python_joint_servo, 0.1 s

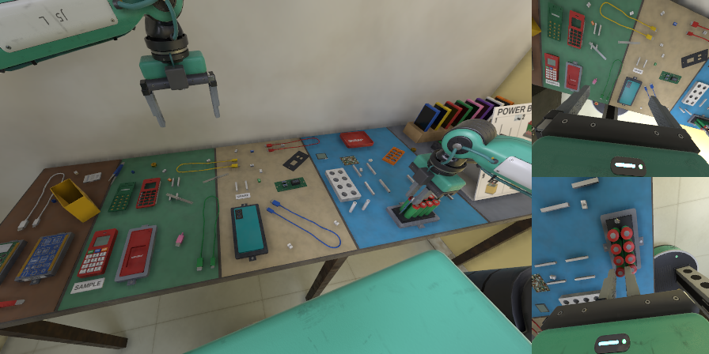R joints 104 110 -106 124 -95 90 -67, 328 -557 88, 2 1 -100, -99 14 -2, 17. L joints 113 15 -91 84 -68 97 -110, 578 -4 320, 0 0 -100, 0 -100 0, 110. Torso joints 589. Base. Camera 129 -29 558, 65 -23 -73, -33 -94 0
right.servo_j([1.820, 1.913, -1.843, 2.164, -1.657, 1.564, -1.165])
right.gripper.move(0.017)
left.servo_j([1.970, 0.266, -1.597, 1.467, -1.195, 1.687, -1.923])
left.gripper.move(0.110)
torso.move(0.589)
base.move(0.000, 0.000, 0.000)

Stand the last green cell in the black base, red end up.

right.servo_j([1.821, 1.918, -1.840, 2.167, -1.660, 1.561, -1.167])
right.gripper.move(0.032)
